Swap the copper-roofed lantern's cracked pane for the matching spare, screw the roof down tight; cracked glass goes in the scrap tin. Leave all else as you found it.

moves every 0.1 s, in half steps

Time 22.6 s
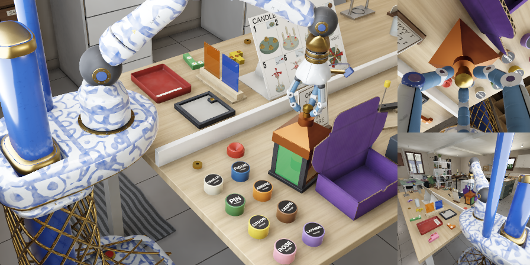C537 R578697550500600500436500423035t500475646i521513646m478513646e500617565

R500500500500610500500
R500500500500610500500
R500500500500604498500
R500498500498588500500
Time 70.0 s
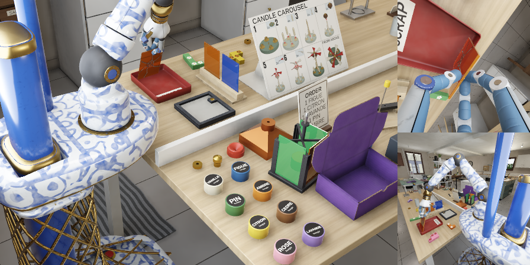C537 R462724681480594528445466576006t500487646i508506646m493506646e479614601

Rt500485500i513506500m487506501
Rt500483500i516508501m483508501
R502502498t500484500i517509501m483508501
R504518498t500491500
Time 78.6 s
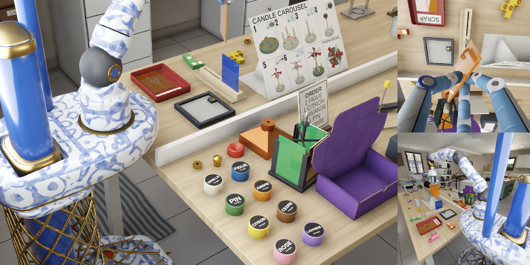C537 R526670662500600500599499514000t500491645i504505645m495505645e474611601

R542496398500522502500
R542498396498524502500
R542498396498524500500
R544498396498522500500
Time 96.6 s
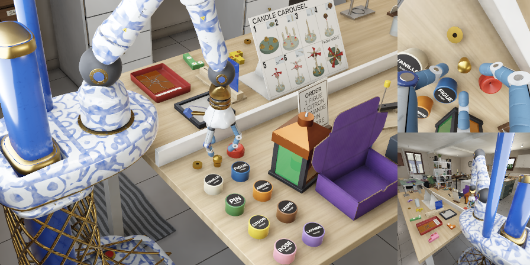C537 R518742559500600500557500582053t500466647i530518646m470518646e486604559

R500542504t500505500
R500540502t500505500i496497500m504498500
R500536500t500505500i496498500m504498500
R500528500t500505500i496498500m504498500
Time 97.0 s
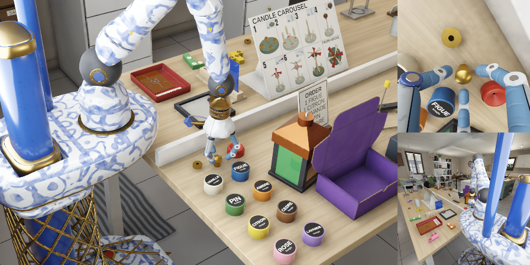C537 R519750560500600500557500582041t500473647i525515646m474515646e493610559

R500516500t500505500i496498500m504498500
Rt500505500i496498500m504498500
Rt500505500i496498500m504497500
Rt500505500i496498500m504497500
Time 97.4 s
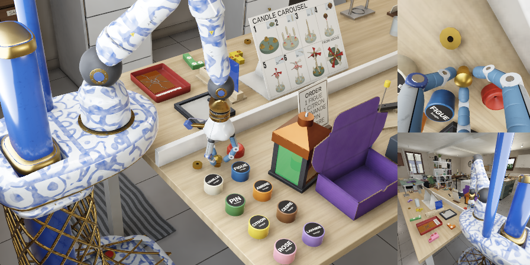C537 R519751560500600500557500582030t500479647i521512646m479512646e495611559

Rt500505500i496498500m504497500
Rt500499500i496498500m504498500
Ri496497500m504498500
Rt500506497i495496497m506497497
Rt500517493i482490490m518490490
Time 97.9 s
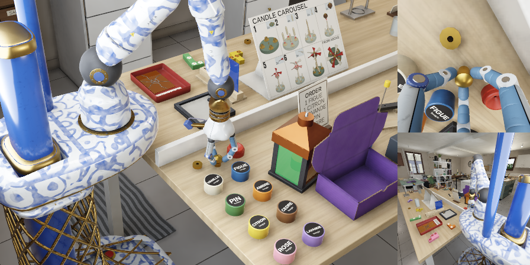C537 R519751560500600500557500582025t500480646i518509647m482510647e495611559

Rt500526487i472485480m528484480
Rt500526485i470483477m531482477
hold
Rt500524486i471483478
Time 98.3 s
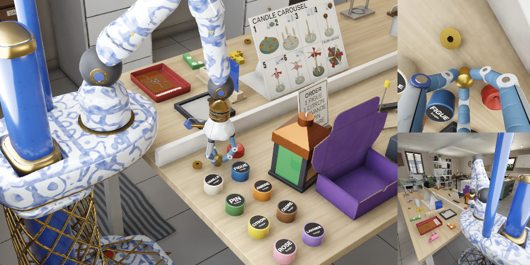C537 R519751560500600500557500582021t500483646i516510645m483510646e495611559

Ri471483479
R500496500500498500500
R500478500500494500500
R500456500500484500500
R500430500500464500500
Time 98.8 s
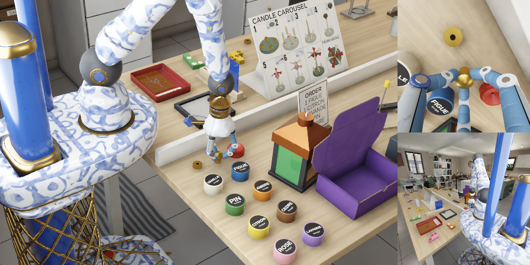C537 R519747560500600500552500585021t500483646i516510645m483510646e491608559

R504410500500444500500
R512402499500432500500
R522406496500430500500
R537412493500430500500
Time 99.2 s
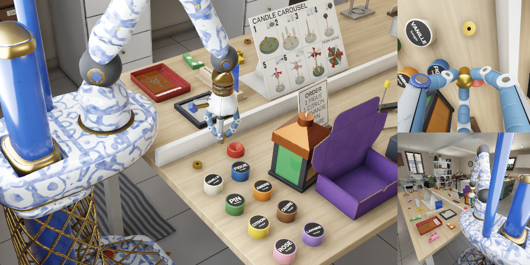C537 R521727559501600500509500600021t500483646i516510645m483510646e475598554

R547418492500428502500
R559428492500428502500
R571434489500428500500
R582442486500430500500
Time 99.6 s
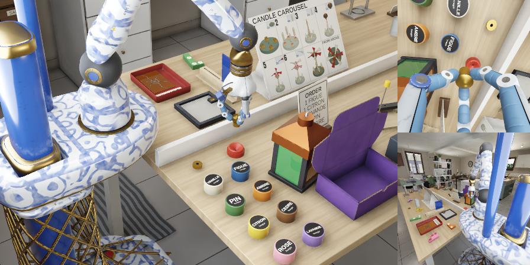C537 R533711557500600500458500591021t500483646i516510645m483510646e471596551

R590446484500430500500
R594448485500430500500i470484479m531482477
R594450485500430498500
R594450485500428498500
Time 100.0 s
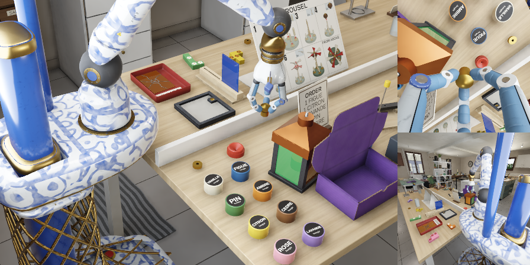C537 R552699554499600500418499558021t500483646i516510645m483510646e480601546

R596450483500428498500
R596448483500430498500
R590452486500432498500
R567474492500442498500e551552471
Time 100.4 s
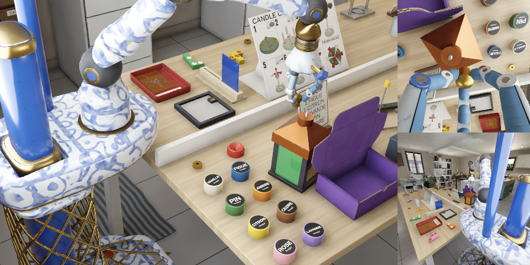C537 R572689551499600500400499509021t500483646i516510645m483510646e493611542

R541496496500458498500e537550449
R518502496500478498500e518534456
hold
hold
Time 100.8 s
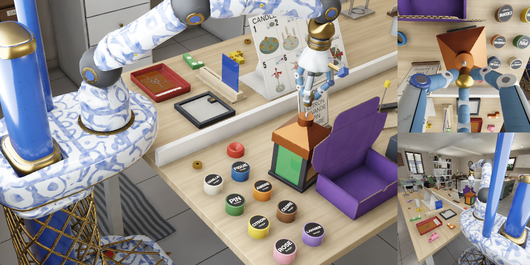C537 R578688550499600500401500489021t500483646i516510645m483510646e498619535

hold
R502514496500500498500i471484480m532483477
R504528496502500498500
R502528498
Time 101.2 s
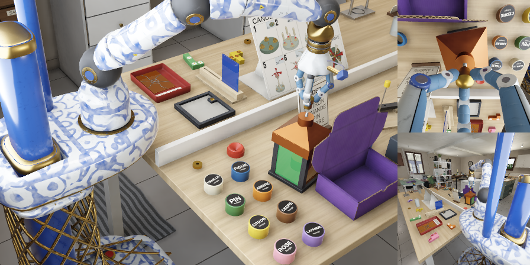C537 R578691550500600501401500489021t500483646i516510645m483511646e499619534

R500522498
R498516500
R500514500
R500512500
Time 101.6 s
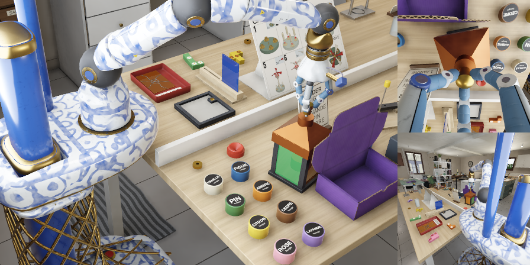C537 R578695549500600501401501489021t500484646i516510645m483511646e499620533

R500510502
R500506500
Ri470485480
hold
hold
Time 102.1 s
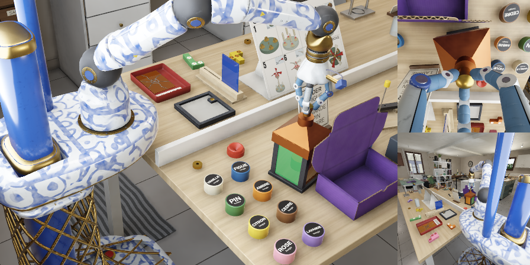C537 R578696549501600501401501489021t500484645i516510645m483511646e499620533

R498504502500510500500
R498504502500522500500
R498504502500532500500
R498504502500538500500
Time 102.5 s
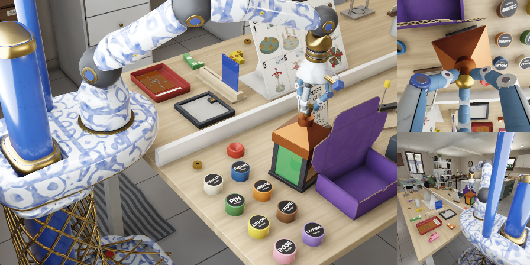C537 R578696549501600501400501503021t500483646i516510645m483511646e499620534

R498504502500544500500
R498504502500552500500
R498504502500566502500
R496504502500578502500
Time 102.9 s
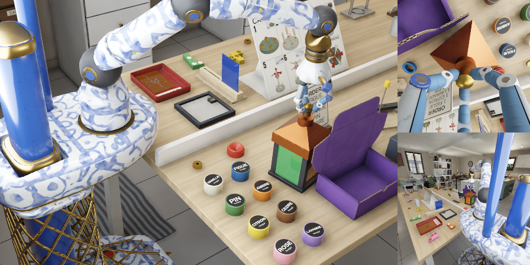C537 R578696549501600500409501541021t500483646i516510645m484511646e499618536

R496504502500592500500
R496504502502604500500i469486480
R498504502502608500500
R498504502500610502500
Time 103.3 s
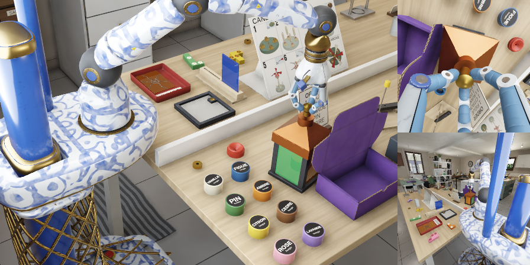C537 R578697549502600500458501591021t500483646i516510645m483511646e498616541

R498504504500610502500
R498504504500612500500t500524486i470486480m531484478
R500504502500612500500
R500504502500610500500e504502516
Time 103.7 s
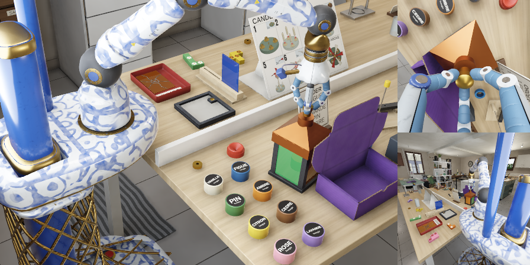C537 R577697549501600499537501593021t500484645i516510645m483511646e498615546

R500504502500610500500
R502504500502610500500m532483477
R502504500500610500500i470486480m531483478
R502504500500610500500
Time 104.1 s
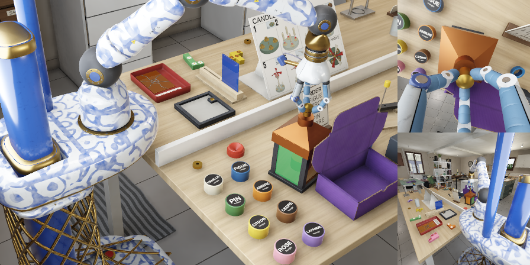C537 R577697549500600499592501539021t500484645i516510645m484511646e499615550

R502504498500610500500
R502504498500610500500
R502504496500610500500
R502504496500612500500
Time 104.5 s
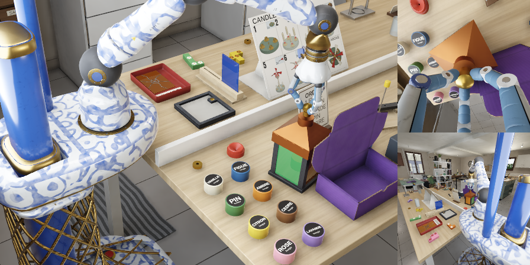C537 R577697550499600500592501461021t500484645i516510645m484511646e499616555

R500504496500610500500
R501504494500610500500i469487480m531483477
R501504494500610500500
R501504494498612500500
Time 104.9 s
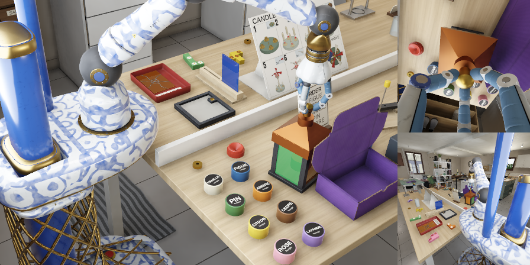C537 R577697550499600501536501407021t500484645i516510645m484511646e500616559

R499504492498612500500
R499502492500612500500
R497502492500610500500
R497504494498610500500
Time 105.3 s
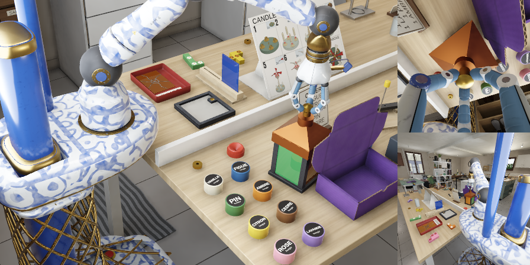C537 R578697550499600502458501409021t500483646i516510645m484511646e500617564

R497504494498610500500e500500516
R497504494500610500500
R497504494500612500500
R496504496500610500500
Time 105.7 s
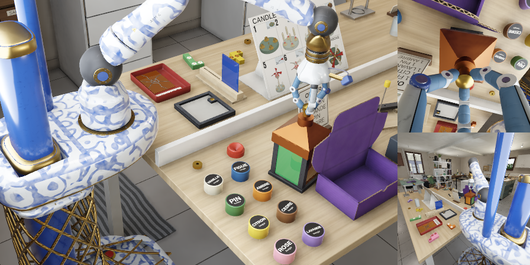C537 R578697550501600502405501468021t500483646i516510645m483511646e500617567

R496502496500594500500
R494502495500574500500
R494502495498544500500
hold
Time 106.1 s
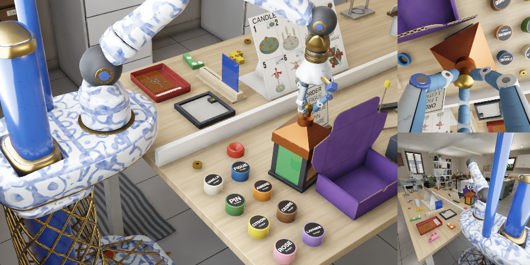C537 R578697550502600501402502520021t500484646i516510645m483511646e500618571

Ri469488480m531484478
R494502497500500502500
hold
hold
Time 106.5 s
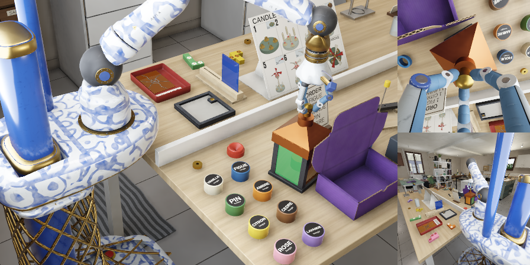C537 R578697550501600501402501521021t500484646i515511645m483510646e500618571

Rt500519490i477489487m525488485
Rt500507497i491496496m509496496
Rt500499500i500501500m500500501
Rt500499500i501501500m499501500
Rt500499499i501502500
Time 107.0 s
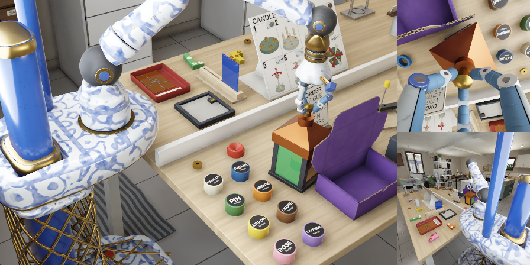C537 R578697550501600501402501521025t500480646i517511646m481511647e500618571

R498502498t500499499i502502500m499502499
Rt500499499i503502500m498502499
Rt500499500i502501500
R500500500500496500500t500499500m499501500
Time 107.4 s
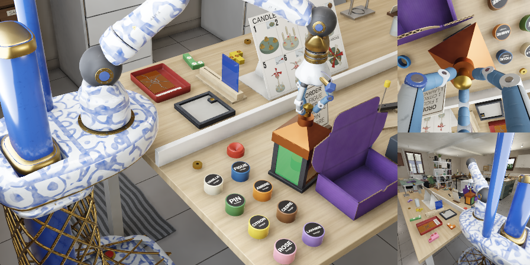C537 R577697549501600501402501521030t500478646i519513646m479513645e500618571

R500500500500472500500m501500500
R500500500500444500500
R500500500500418500500
R500498500500400502500t500501500
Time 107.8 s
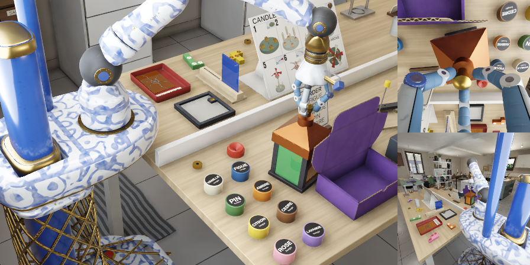C537 R577697549501600501401501484030t500478646i519513646m480513645e500618569

R500498500500392502500
R500498500500388500500
R500500502500388500500
R498500500500390500500
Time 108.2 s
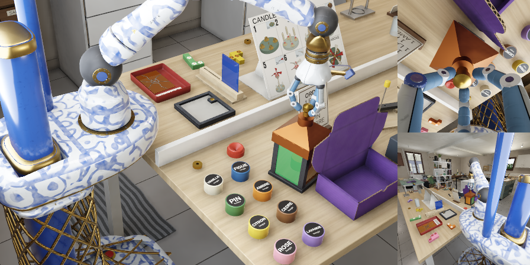C537 R577697549500600501443501418030t500477646i519513646m480513645e500617564

R500500500500390502500t500502499
R500498500500390502500
R500500500500390500500
R498498500502390500500
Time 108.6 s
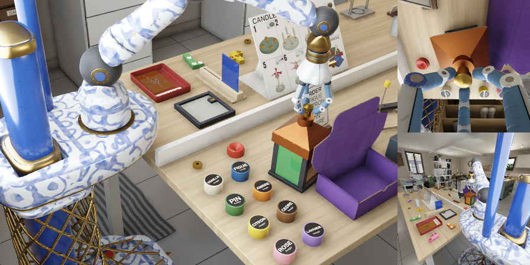C537 R578697550499600500521500402030t500478646i519513646m480513645e500616560

R498498500500390502500t500502499
R500500500500388502500
R500500500500390500500
R500500500500390500500
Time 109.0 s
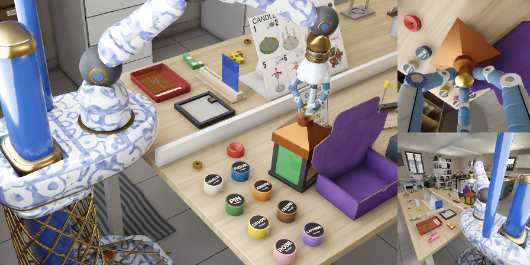C537 R577697549499600499585501448029t500479645i519513646m480513645e499615556

R500500500500390500500t500500501
R500500500500390502500
R500498500500390502500
R500500500500388500500t500499500
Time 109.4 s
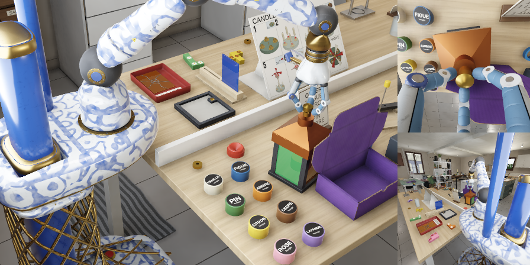C537 R577697549499600499597501526030t500479646i519513646m480513645e499615552

R500500502500388500500
R500498500500390500500t500497500i501500500m499500501
R500498500500390500500i502500501
R500500500500390500500t500497501m499500501
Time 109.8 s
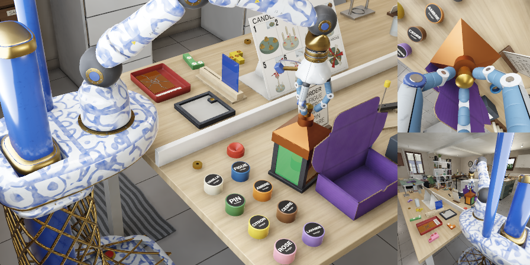C537 R577697549501600499547501588032t500476646i520513646m479513646e498615547

R500500502500390500500i502500501
R500500500500390500500
R500500500500390500500
R500500500500390500500
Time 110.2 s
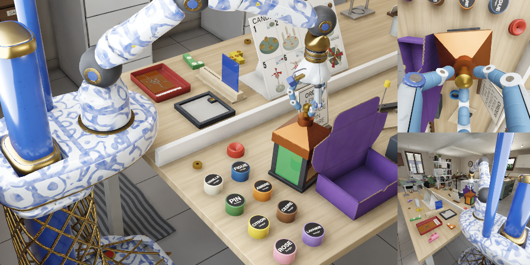C537 R577697549501600500469501595034t500475647i522513647m478513647e498616542

R500498500500390500500
R498498500500388500500
R498500500500390500500
R500500500500394500500
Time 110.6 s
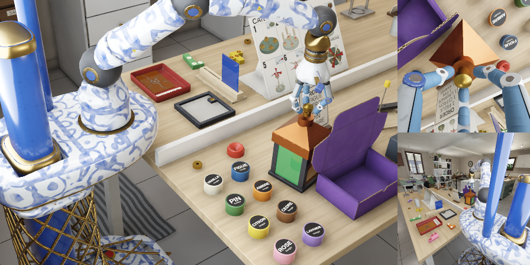C537 R577697549501600501409500542034t500475647i522513647m478513647e498617538

R502498500500408500500
R500500500500426500500
R500500500500458498500
R500500502500486498500
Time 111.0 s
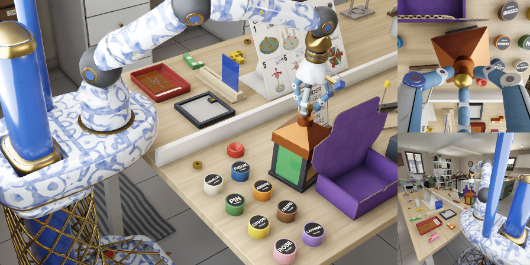C537 R577697549501600501400501490034t500475647i522513647m478513647e499619534

hold
hold
Rt500503500i498498500m502498500
Rt500506500i496497500m504497500
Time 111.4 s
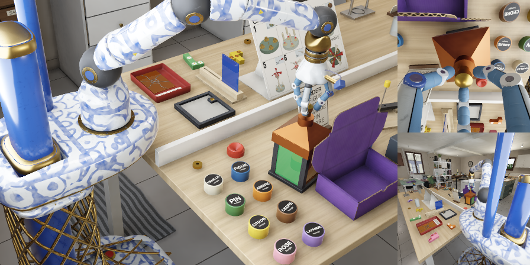C537 R577697549501600501401501490032t500476647i521512647m479512647e498619534

Ri496497500m504497500
Rt500506500i495497500m505498500
Rt500500499i499500500m505498500
Rt500502499i498499499m501500499
Rt500512495i486492493m512493493
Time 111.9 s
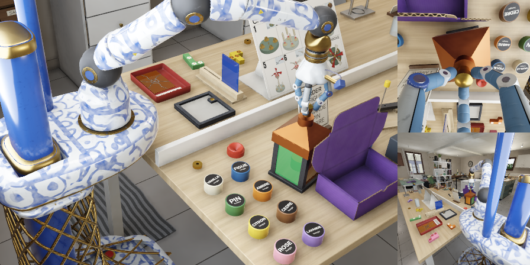C537 R577697549501600501401501490025t500479647i518510647m483510647e498619534

Rt500521490i477486486m521488486
R500498500500504500500t500521490i476486485m523487486
R498498500500528500500
R498498500500556500500
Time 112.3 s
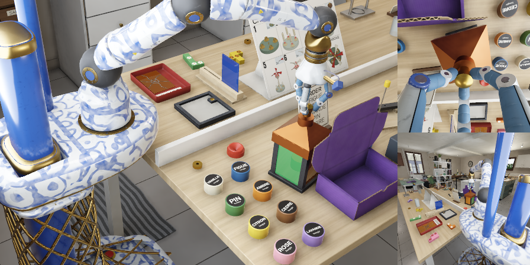C537 R578697549501600501400501503022t500481647i517510646m484510646e498619535

R498498500500582500500t500521489i475486484m523486485e499494512
R498498500500602500500t500523487i472484481m526484482
R498498498500610500500t500526485i470483478m528482479
R498498500500610500500t500527485i469482477m530482478
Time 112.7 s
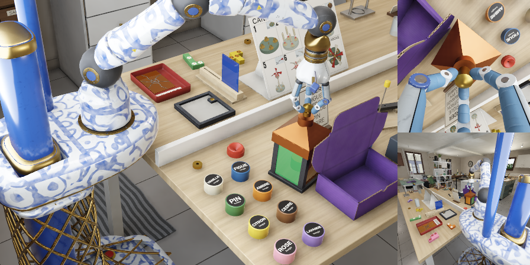C537 R578697549502600500428501570021t500481646i516510646m484509646e498617539

R498498500502610502500
R498498500502610500500
R498498500500610500500
R498498500500610500500
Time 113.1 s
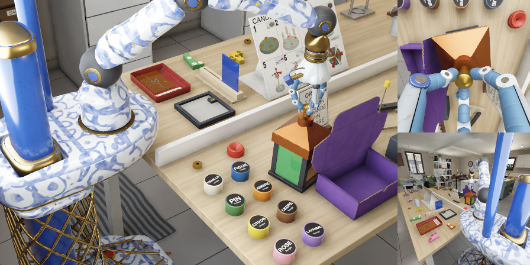C537 R578697549501600499501501600021t500482646i516510646m484509646e498615544

R498498500500610500500
R498498500500612500500
R498498500500610500500
R498498500500610500500
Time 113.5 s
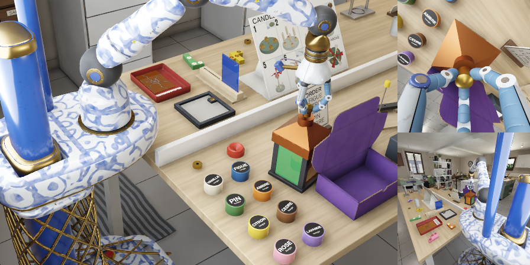C537 R577697549500600499573501568021t500482646i516510646m484510646e498615549

R498498498500610500500
R500498498500610500500
R500498498500610500500
R498500498500610500500
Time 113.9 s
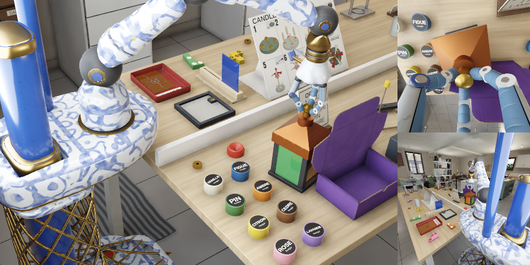C537 R577697550499600499600501494021t500482646i517510646m484510646e499616554

R498500498500610500500e501500512
R498500498500612498500t500525485m529480477
R498500498500610498500
R498498498500610500500
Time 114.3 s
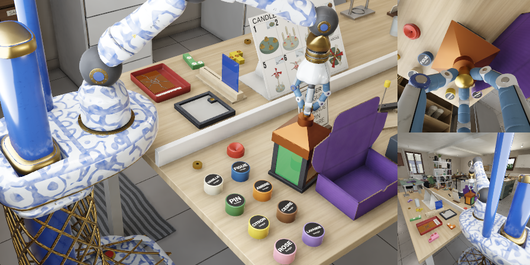C537 R577697550499600500564501423021t500482646i517510646m484510646e499615557

R498498496500610500500
R498500496500610500500
R498500496500610500500
R498500496500612500500
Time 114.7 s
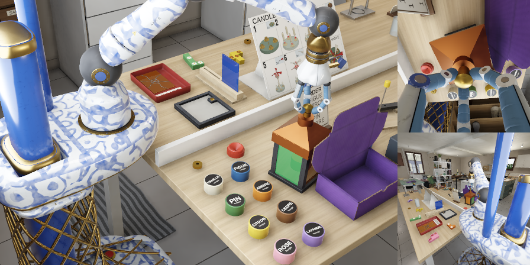C537 R578697550499600502488502401021t500481646i517509646m484509646e500616562

R498500496498612500500
R498500496498610500500
R498500496498610500500
R498500496500612500500
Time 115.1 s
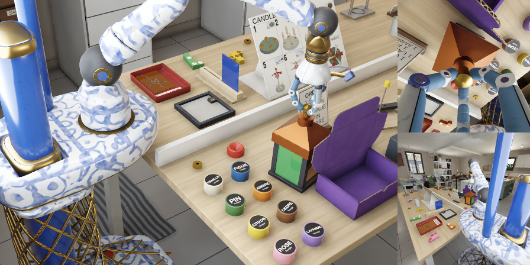C537 R578697550500600502420501440021t500481646i516509646m484508646e500617566

R498498496500612500500
R498498496498608500500
R498500496498594500500
R498498496500572500500
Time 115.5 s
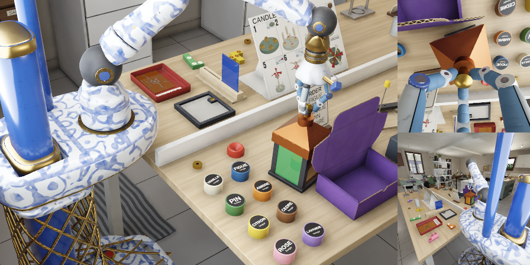C537 R578697550501600501400501509021t500481646i516509646m484508646e501619571

R498498496500542500500
hold
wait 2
Rt500514494i484490491m517490491
Rt500499500i499500500m501500500
